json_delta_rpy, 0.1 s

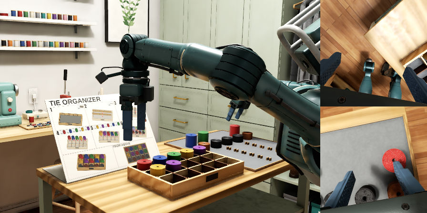R 294 -763 114, 36 -23 -91, -55 -84 0, 68. L 533 183 242, 0 0 -100, 0 -100 0, 110. Base. Camera 289 1025 443, 21 -97 -16, -98 -21 2

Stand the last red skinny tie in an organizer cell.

{"right": {"position": {"x": -2.8, "y": -9.1, "z": -5.5}, "rotation": {"roll": -0.3, "pitch": -0.2, "yaw": -1.0}}}
